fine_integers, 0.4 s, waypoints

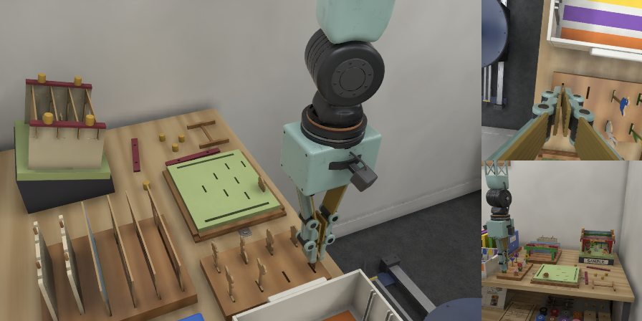R 591 -159 68, 0 0 -100, 100 0 0, 2. Base. Camera 921 273 639, -32 -74 -59, -92 40 1
59147,-15906,6756,22225,22160,49,181,0,0,0

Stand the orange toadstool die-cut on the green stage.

59057,-19625,11808,22248,22191,24,0,3,6,-1
